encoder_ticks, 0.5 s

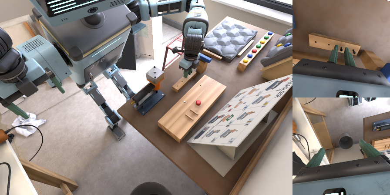R joints 38 132 24 113 -39 97 -147, 340 -344 363, 0 0 -100, 0 100 0, 110. L joints 126 58 -99 118 90 -84 60, 454 267 50, -1 -1 -100, 0 100 -1, 21. Torso joints 346. Base. Camera 787 -312 768, -45 37 -82, 71 69 -8
2479,3549,2322,3328,1601,3149,373,110,3478,2706,923,3389,3076,1088,2731,21,346,0,0,2048

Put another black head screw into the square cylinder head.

2479,3549,2322,3328,1601,3149,373,110,3478,2707,923,3390,3076,1088,2731,0,346,0,0,2048
